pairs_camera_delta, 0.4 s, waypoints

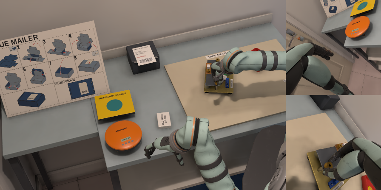R 286 -53 1636, 8 70 71, -38 -64 67, 7, tips 13 26 105, 13 52 106, 5 38 52. L 67 187 1251, 8 70 71, 91 23 -33, 81, tips 13 10 103, 18 -89 104, 3 -89 105. Base. Camera 1222, -8 -70 -71

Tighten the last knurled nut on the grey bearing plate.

R: position x=+2 y=+1 z=-1 rotation rx=-3.7 ry=-31.3 rz=-31.7 grip=+5 thumb thumb_x=+0 thumb_y=-3 thumb_z=+0 index index_x=+0 index_y=+2 index_z=+0 middle middle_x=+0 middle_y=+0 middle_z=+0 | L: position x=+1 y=+0 z=+0 rotation rx=+0.1 ry=+0.0 rz=+0.0 | base forward=+0 left=+0 turn_left=+0.0
